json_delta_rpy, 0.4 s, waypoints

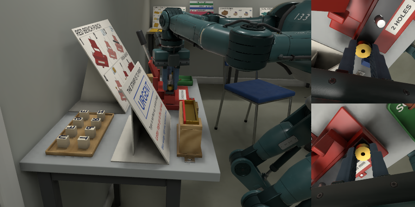R 509 -83 862, 0 0 -100, -52 -85 0, 23. L 508 93 861, 0 0 -100, -96 -27 0, 23. Base. Camera 490 893 1126, 8 -92 -38, -100 -8 1

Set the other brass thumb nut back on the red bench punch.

{"right": {"position": {"x": 2.0, "y": -0.5, "z": -1.1}, "rotation": {"roll": 0.1, "pitch": -0.4, "yaw": -47.2}, "grip": 0.12}, "left": {"position": {"x": -0.3, "y": -0.9, "z": -1.1}, "rotation": {"roll": -0.2, "pitch": -0.1, "yaw": -47.3}, "grip": 0.14}, "base": {"forward": -0.1, "left": 0.0, "turn_left": 0.0}}
